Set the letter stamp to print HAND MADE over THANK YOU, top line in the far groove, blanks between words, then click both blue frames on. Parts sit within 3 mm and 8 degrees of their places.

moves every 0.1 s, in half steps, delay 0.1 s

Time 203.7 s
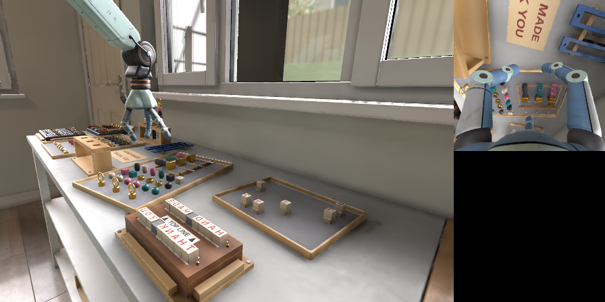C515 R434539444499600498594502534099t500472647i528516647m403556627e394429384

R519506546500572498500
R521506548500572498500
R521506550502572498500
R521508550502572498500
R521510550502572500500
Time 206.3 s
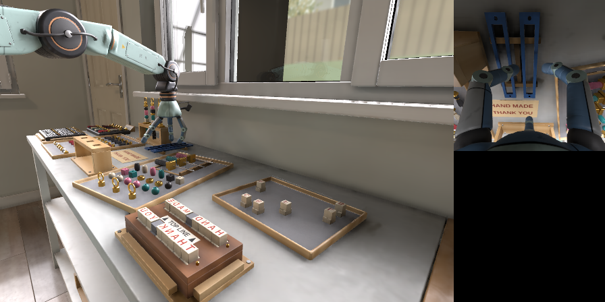C515 R449548476503600504525503403099t500472647i528516647m403556627e401471401

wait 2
R493510493
R487520487
R491524489
R498524496
R500522500
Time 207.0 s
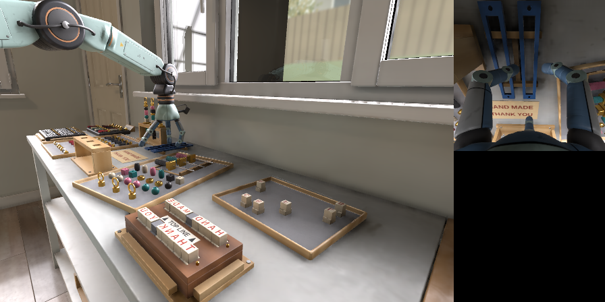C515 R447551474503600504525503403099t500472647i528516647m403556627e400466401

R500514502
hold
hold
hold
Rt500503500i492496500
hold
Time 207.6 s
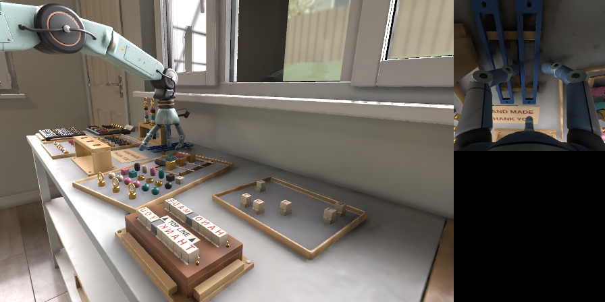C515 R447555474503600504525503403099t500472647i528516647m403556627e400468401

Rt500503500
hold
Rt500502499i496497499
Rt500504499i495496499
Rt500505498i494495498
